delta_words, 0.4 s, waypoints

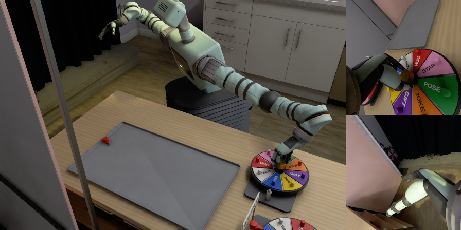R -368 670 1642, -27 42 -87, -84 34 42, 81, tips 13 -10 103, 18 89 104, 3 90 105. L 359 806 805, 0 100 0, 90 0 43, 24, tips 13 -14 105, 13 -65 106, 5 -37 57. Base. Camera 881, -1 59 81, 100 2 0

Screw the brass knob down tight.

R right 0 L right 1 down 1 away 1 ccw 37 open 1t500501500i500499500m500500504 B500500500
